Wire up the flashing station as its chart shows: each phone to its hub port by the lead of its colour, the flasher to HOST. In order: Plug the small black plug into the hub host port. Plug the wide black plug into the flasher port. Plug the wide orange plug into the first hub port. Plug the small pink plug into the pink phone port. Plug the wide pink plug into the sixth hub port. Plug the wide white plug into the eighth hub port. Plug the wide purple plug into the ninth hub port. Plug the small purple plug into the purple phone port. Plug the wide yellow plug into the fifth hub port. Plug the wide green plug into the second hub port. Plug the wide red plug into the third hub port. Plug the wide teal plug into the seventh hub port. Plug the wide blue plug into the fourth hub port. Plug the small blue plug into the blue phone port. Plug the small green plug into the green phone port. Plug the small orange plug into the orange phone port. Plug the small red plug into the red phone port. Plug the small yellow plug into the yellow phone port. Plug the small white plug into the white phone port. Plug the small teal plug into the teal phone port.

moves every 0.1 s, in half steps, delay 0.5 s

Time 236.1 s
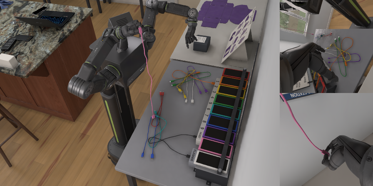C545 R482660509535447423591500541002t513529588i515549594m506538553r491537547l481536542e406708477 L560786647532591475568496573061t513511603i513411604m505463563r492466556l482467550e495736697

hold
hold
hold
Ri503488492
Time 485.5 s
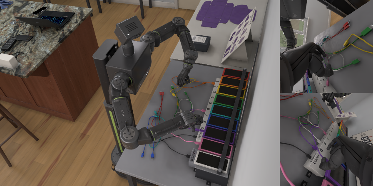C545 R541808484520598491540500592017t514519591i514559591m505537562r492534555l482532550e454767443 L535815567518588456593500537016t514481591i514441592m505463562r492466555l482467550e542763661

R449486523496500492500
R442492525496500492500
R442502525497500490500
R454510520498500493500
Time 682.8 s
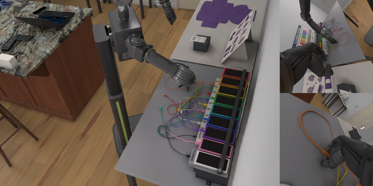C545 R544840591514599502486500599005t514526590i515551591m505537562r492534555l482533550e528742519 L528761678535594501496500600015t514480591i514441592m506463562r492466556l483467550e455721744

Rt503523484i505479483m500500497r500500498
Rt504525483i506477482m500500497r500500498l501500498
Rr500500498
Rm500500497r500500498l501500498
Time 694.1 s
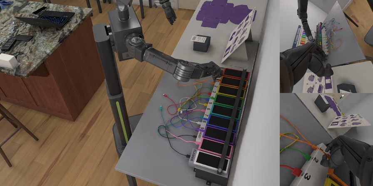C545 R590814579513599495540500592003t515527591i515548592m506537562r491534556l482533550e529733517 L529761678535594501496500600015t514480591i514441592m506463562r492466556l483467550e455721744

R500498497t500504498i500495498m500500499r500500498l500500499
R504498495t500505497i501494497m500500498l500500498
R508498493m500500497r500500497
R512498491t500507497i501493496l500500498
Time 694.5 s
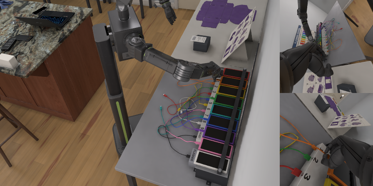C545 R590814579513599495540500592000t515530591i516544592m506537562r491534556l482533550e529733517 L528761678535594501496500600015t514480591i514441592m506463562r492466556l483467550e455721744

R513500493t500507496i501493495m500500498r500500498
R513500493t500508496i502492495m500500498l500501498
R511500493
Rt499509495i500491494m500500498r500501498
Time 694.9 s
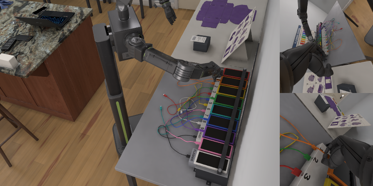C545 R590814579512599495540500592000t515530591i516543592m506537561r491534554l482533549e529733517 L528761678535594501496500600015t514480591i514441592m506463562r492466556l483467550e455721744

hold
Rt499511495i502490493l501500499
hold
Rt499512494i503488492m500500499r500500499
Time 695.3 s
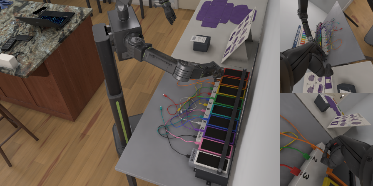C545 R591814579512599495540500592000t518531590i517543592m506537558r491534552l482534547e529734518 L528761678535594501496500600015t514480591i514441592m506463562r492466556l483467550e455721744

hold
Rt499512493i502488491l500500499
R504498495t499508495i502493494m500500501r500500501l500500501
R498498499500500500500t498499499i500505498m500499503l500500502
R496498499t497492500i499513499m500500506r500499506l500499503
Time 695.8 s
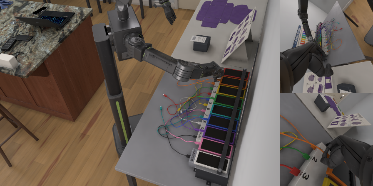C545 R591814579512599495540500592000t518531590i516543592m506537557r492535550l482534546e529734518 L528761678535594501496500600015t514480591i514441592m506463562r492466556l483467550e455721744

R494496501t497490501i498514500r500499505l500500503
R482482506t497490501l500500501
R466464511500494500500i499504501l500500501
R438454515500474500500t499499500l500500501
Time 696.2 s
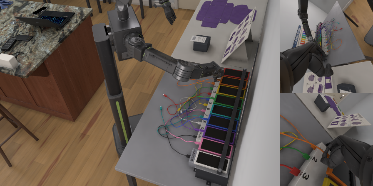C545 R591814579513599494540500592000t517531590i516543592m506537556r492535550l482534546e529734518 L528761678535594501496500600015t514480591i514441592m506463562r492466556l483467550e455721744

R413454513500448500500t500501500i500499500l501499502e472484465
R395464511500424500500l500500501
R386474509500408500500l500500501
R383484507502398501500t500501500
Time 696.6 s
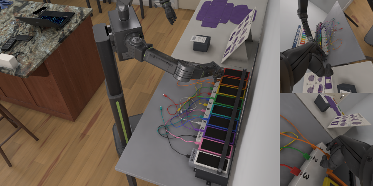C545 R590813579512599494539500592013t514521590i514557591m506537562r492534555l482534548e528732516 L529761678534594501496500600015t514480591i514441592m506463562r492466556l483467550e455721744

R382490504502394501500
R382500501500394503500e497508498
R383510497500394503500e505508507
R384522493500394503500e511508511
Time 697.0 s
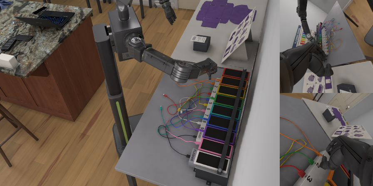C545 R576806582514599498511501599013t514521590i514557591m506537562r492534555l482533550e523731510 L528761678535594501496500600015t514480591i514441592m506463562r492466556l483467550e455721744

R386532489500394503500
R386538487500394503500
R387540485500394503500
R388540483499394502500
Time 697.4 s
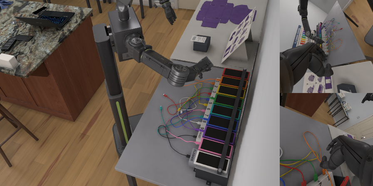C545 R557805582513599506454501589012t514522590i514557591m506537562r492534555l482533550e521732509 L528761678534594501496500600015t514480591i514441592m506463562r492466556l483467550e455722744

R388542483499394502500e530520539
R393546484499394502500e539514548
R397552485499394502500e547514563
R407560483499398502500e548520571
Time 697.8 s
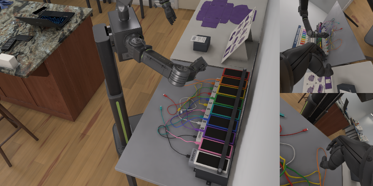C545 R538811581508599512412501547012t514522590i514557591m506537562r492534555l482533550e523735511 L528761678534594501496500600015t514480591i514441592m506463562r492466556l483467550e455722744

R417562483499404502500
R436554485499422502500
R453542489499442502500
R472524493500466500500
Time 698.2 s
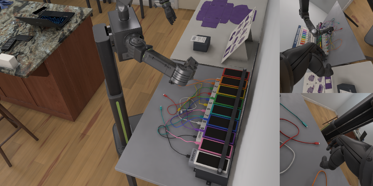C545 R520818578499599514401501489012t514522590i514557591m506537562r492534555l482533550e528738518 L528761678535594501496500600015t514480591i514441592m506463562r492466556l483467550e455721744

hold
R494504498
hold
hold
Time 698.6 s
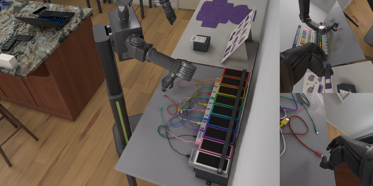C545 R507828576492599511419500441012t514522590i514557591m506537562r492534555l482533550e534743528 L529761678534594501496500600015t514480591i514441592m506463562r492466556l483467550e455721744

hold
R498524499
R498548499
R498560499
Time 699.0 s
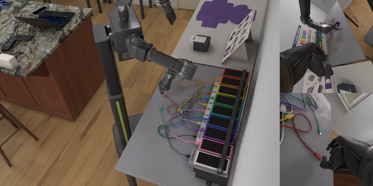C545 R505830575491599510426500433012t514522590i514557591m506537562r492534555l482533550e535744530 L528761678535594501496500600015t514480591i514441592m506463562r492466556l483467550e455721744

R498552499
R498532499
hold
hold
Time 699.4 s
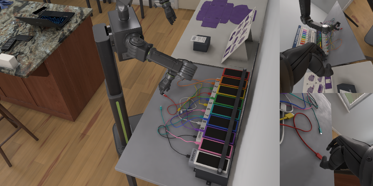C545 R505833575491599510426500433012t514522590i514557591m506537562r492534555l482533550e535746531 L528761678535594501496500600015t514480591i514441592m506463562r492466556l483467550e455721744

hold
hold
Rt500502500i500498501
Rt500504500i500496501
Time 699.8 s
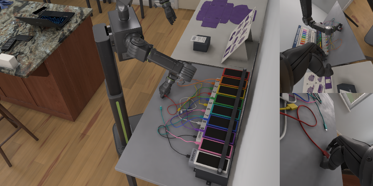C545 R505840575491599510426500433012t514522590i514557591m506537562r492534555l482533550e534750533 L528761678535594501496500600015t514480591i514441592m506463562r492466556l483467550e455721744

hold
Rt500504500i500496501
Ri500496501
Ri500496501
Rt500502500i500496501
Rt501502498i501496498l501500499
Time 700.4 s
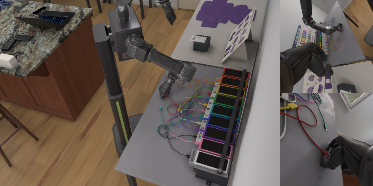C545 R505840575491599510426500433008t514525591i515553591m506537562r492534555l482533550e534750533 L528761678535594501496500600015t514480591i514441592m506463562r492466556l483467550e455721744

Rt502513493i503488493m500500498r500500498l501500498
Rt504521485i505481485m500500497
Rt503523484i505480484r500500497l500500498
Rt504525483i506478483m500500497l500500498
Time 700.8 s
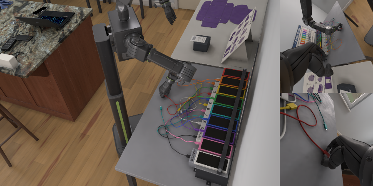C545 R505840575491599510426500433004t514527591i515550591m506537562r492534555l482533550e534750533 L528761678535594501496500600015t514480591i514441592m506463562r492466556l483467550e455721744

Rt503525483r500500498
Rm500500497r500500498l501500498
Ri506477482r500500498
hold
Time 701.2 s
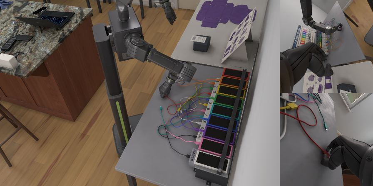C545 R505840575491599510426500433003t515528590i515549591m506537559r492534553l482533548e534750533 L528761678535594501496500600015t514480591i514441592m506463562r492466556l483467550e455721744

Rm500500498r500500498l500500498
hold
hold
R498482503500502500500m500501498r500501499l500501499
R497464513502506501500
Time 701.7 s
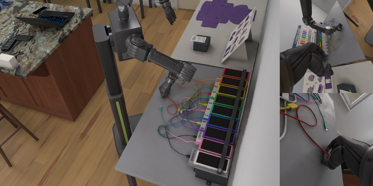C545 R505840575491599510426500433002t515528591i515549591m506537555r492533550l482533545e534750533 L528761678535594501496500600015t514480591i514441592m506463562r492466556l483467550e455721744

R507448536502524501500t502523483i505478483r500501499l500501499
R517446562502544501500t501519487i504482487m500501499r500501498l500501499e509478502
R529448586503564502500t501517489i504484489e510484510
R536454602503578502500t502519487i504482486e509490512
R547454608503586502500t503522485i505480484r499501500e507494511
R556454607504590501500t503524483i505478482m500499500e505492504
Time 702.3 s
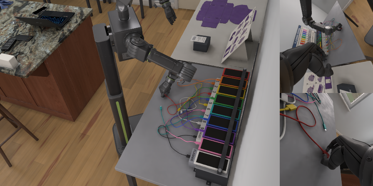C545 R505837577491599511424500435003t515528591i515549592m506538553r492534548l482534544e534748532 L529761678534594501496500600015t514480591i514441592m506463562r492466556l483467550e455721744

R570454598507592501500t504525482i506477481e501492498
R584454587507592501500r500501500e499490492
R597456574506592499500e499488489
R606456563506592499500e500484490
